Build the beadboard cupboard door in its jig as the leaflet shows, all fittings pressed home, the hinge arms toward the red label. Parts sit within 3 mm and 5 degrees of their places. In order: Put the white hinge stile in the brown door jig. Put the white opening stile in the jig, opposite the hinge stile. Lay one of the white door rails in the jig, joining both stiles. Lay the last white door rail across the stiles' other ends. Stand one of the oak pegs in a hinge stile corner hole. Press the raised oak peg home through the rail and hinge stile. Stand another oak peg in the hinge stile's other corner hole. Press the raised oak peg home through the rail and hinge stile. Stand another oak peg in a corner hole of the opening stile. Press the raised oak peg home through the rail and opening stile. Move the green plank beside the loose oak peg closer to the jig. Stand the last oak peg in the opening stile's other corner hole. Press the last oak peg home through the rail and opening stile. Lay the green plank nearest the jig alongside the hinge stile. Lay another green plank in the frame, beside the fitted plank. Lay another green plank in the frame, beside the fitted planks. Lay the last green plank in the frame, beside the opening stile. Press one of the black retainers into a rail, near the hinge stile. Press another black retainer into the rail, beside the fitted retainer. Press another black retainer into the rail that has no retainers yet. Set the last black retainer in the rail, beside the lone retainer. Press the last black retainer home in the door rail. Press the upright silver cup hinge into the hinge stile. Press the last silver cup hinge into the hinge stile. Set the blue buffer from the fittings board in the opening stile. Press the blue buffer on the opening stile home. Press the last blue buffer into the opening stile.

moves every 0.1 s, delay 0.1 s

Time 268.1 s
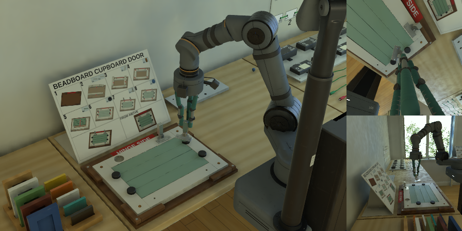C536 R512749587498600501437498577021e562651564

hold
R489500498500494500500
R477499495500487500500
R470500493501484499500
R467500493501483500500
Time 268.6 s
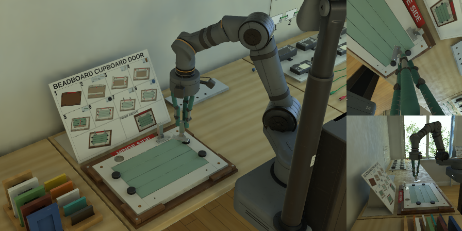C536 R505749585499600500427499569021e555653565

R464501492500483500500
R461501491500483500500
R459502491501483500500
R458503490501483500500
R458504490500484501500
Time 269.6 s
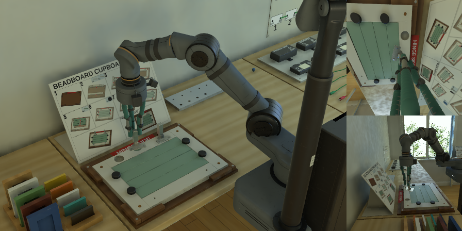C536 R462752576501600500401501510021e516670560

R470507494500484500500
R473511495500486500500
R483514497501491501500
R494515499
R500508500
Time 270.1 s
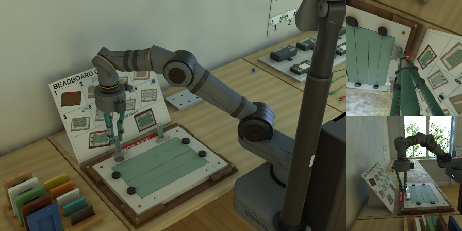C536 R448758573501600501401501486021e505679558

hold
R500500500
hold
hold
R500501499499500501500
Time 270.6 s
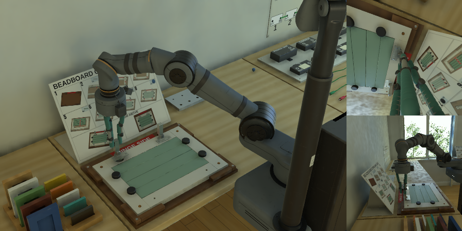C536 R449759574500600500401500487021e505679559

R500503499498500502500
R501505499
R501505500
R500505500
R500505500
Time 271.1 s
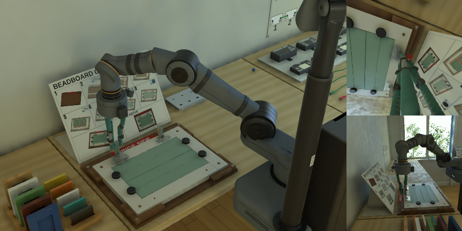C536 R449761573498600499401498487021e506679560

R500505500
hold
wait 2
R500502499
R500499499
R500496499
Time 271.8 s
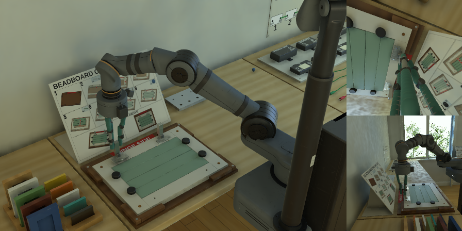C536 R449761573498600499401498487021e506679560

R500494499499500500500
hold
R500498501
hold
hold
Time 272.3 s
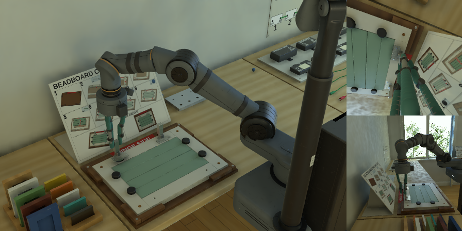C536 R449759573498600498401498487021e507679560

R500501500502500500500
R500502500503500500500
R500503500
R500505500
R501506501
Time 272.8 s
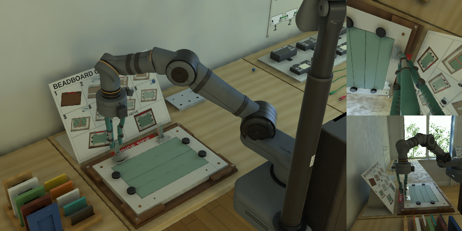C536 R449760573498600501401498487021e506679559

R500505500
R500502500500500501500
hold
hold
R500500500
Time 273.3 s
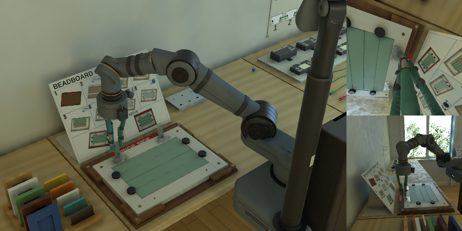C536 R449762573497600501401497487021e507679559

R500501500
R500505500
R500509500
R500512500500499499500
R500516499
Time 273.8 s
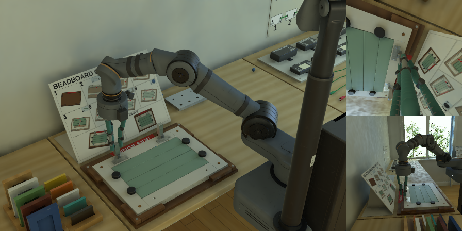C536 R449763574497600501401497487021e506679559

R500517499
hold
hold
R500510500
R500505500
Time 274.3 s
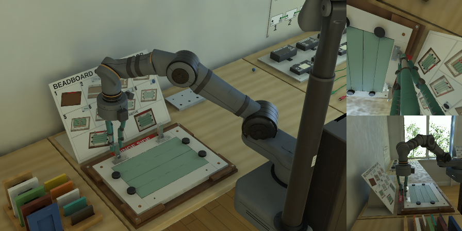C536 R449763573497600501401498486021e506680559

R500500500
R500495500499500500500
hold
R500495499
hold
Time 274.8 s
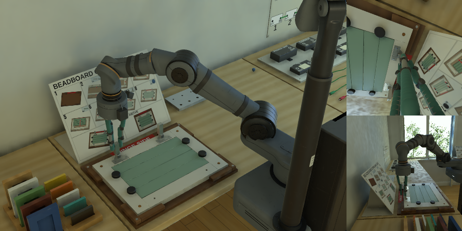C536 R449762574498600500401498486021e507679559

R500497499
R500498499
R500500499
R500503499500500500511
R500503499
hold
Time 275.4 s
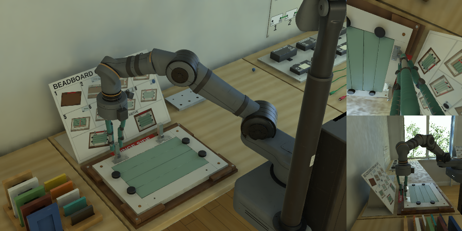C536 R449763573498600501401498486024e507679559

hold
R501499501
R501491501
R501482502500500500496
R504477506501500501500
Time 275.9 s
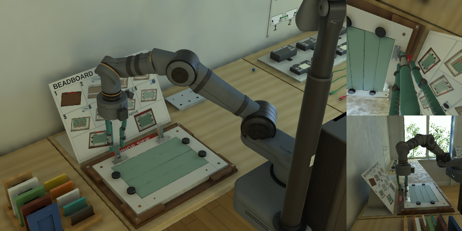C536 R449760574497600500401497486033e507677559

R509477513502500501500
R517479524504500502500
R524481534505500503500
R529484539504500504500e536483518
R532487540504500504500
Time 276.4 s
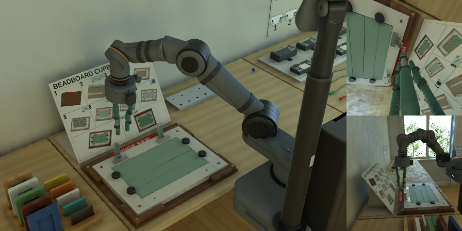C536 R457749585493600507401494486029e521668564

R534490540504500503500
R534492538504500502500
R533495539504500502500
R533497540504500503500
R534498540504500503500
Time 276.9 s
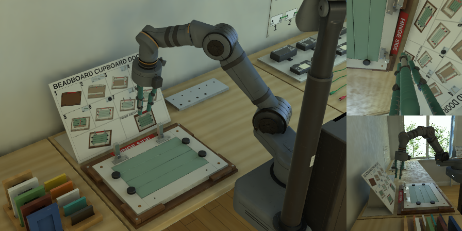C536 R476745607487598515402489485029e540661572

R534499540504500503500
R532501541503500503500
R530503542503500503500
R529506544504501503500
R527508545505501503500
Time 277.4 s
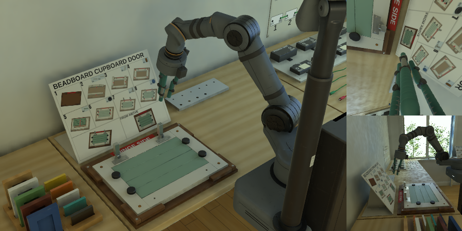C536 R494745629481596521403484484029e554659580

R523510546505500503500
R518512547505500503500
R511515547505500504500
R504518544505500504500
R498518537505501503500
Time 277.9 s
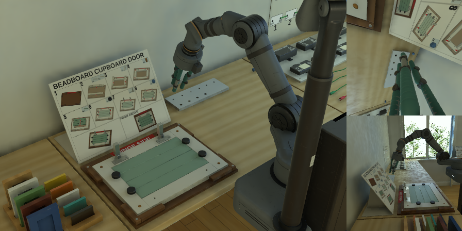C536 R504752654475592529404480483029e559666592

R490517530504500503500
R480519528505500504500
R472523528505500504500
R469524524504500503500
R471522520504500503500
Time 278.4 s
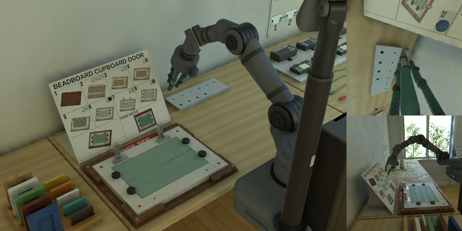C536 R496763672470588536405476481029e551680602

R480519513
R490516508
R495509503
hold
hold
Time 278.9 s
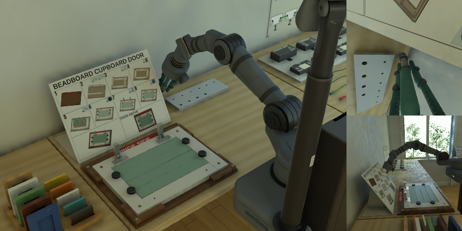C536 R489771677469587538405474481029e546687605

hold
R498507503501501500500
R496513505501501499500
R495514504
R496511503
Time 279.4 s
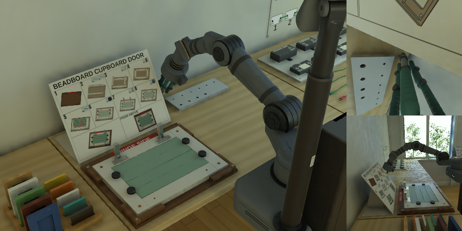C536 R488776678470587539405475481029e544690606

R499506502
hold
R500501500
R500501500500500500485
hold
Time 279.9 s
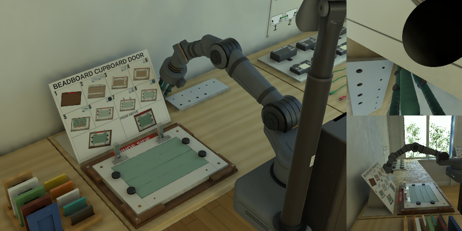C536 R487777679470587540405475481029e544692607

hold
hold
hold
hold
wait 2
R500489499
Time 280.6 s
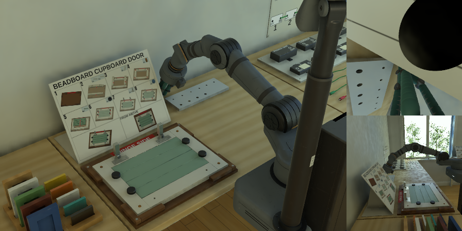C536 R487777679470587540405475481018e544692607

R503479497500501500500
R515477489498505500500
R526480479497510499500
R534481470495513499500e521465480
R535482463494514499500
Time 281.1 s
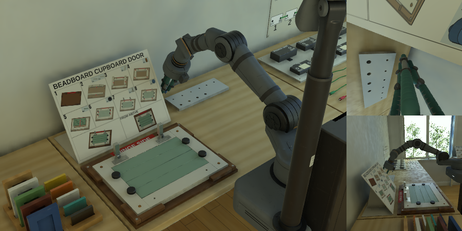C536 R497766671475588540403475494018e550678600

R533484458494515499500
R527486455494516498500
R519490458495515498500
R514493462496513498500
R510494458496513498500
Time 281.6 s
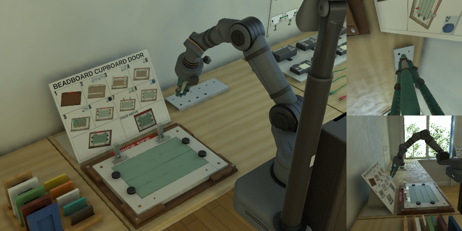C536 R509759650485591539405476520018e557662585

R507495451496514498500
R503496446497516498500
R500497444497516498500
R497498444497516498500
R494499443497516498500
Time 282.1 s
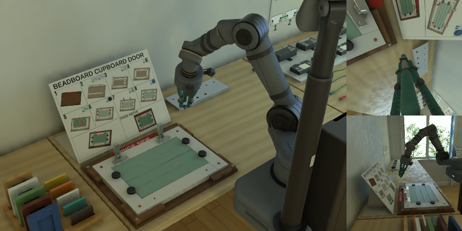C536 R511757623497593537414479546018e555655570

R492500443498515498500
R490502443499515498500
R487503444499515499500
R486503444499515499500
R485503445499515498500
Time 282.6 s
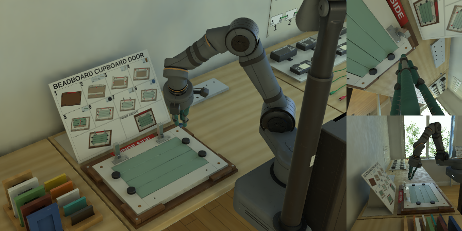C536 R506757593509594534430482569018e545655557

R485504445499515498500
R484505446500515498500
R483505447501515499500
R483505447501515499500
R484505447501516498500
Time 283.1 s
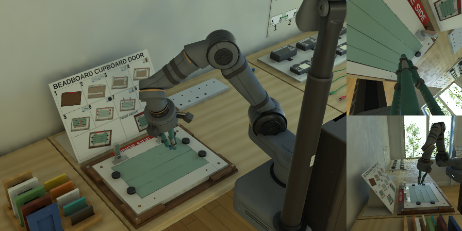C536 R497759563522593531452483586018e528659543

R484505447502516498500e469519472
R484505447503516498500e470519470
R486505448503517498500
R488504451503518498500
R491505456504517498500
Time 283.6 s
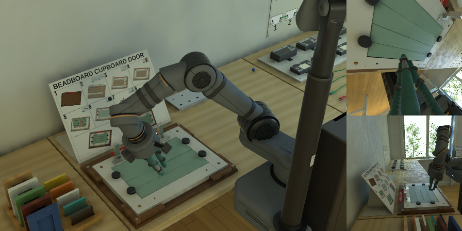C536 R488761534535590526481479596018e511669527

R494506462504515498500
R497512476503510499500
R499516491501504500500
R500511500
hold
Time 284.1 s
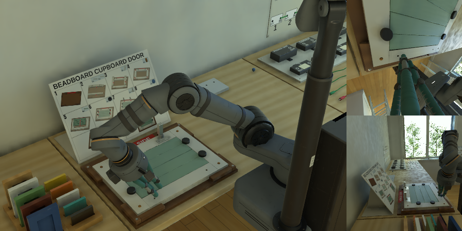C536 R485767521543587524499474597018e503676519

hold
hold
R500502500497500498500
R500504500495500496500
R500505500496500497500
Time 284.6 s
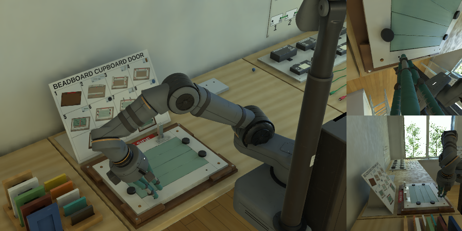C536 R485768521544587521498477597018e502677521

R499505500
R500505500
R500505500
hold
R500501500
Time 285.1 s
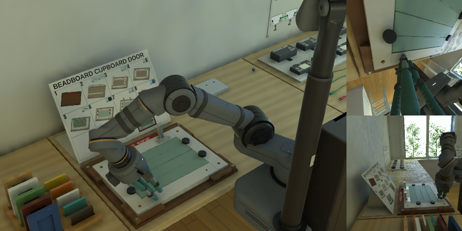C536 R485770521546587519498479598018e501679521

hold
hold
R500500500500500500510
hold
hold
hold
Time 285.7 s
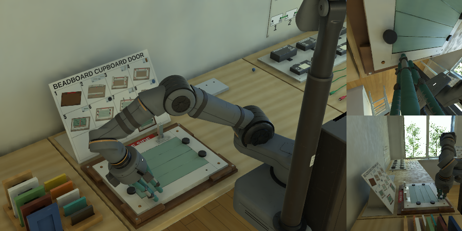C536 R485770521546587519498480598028e501679521

R500498500499500502500
R500494500498500505500
R500493500496501508500
R500497500494502513500
R500500500493502515500
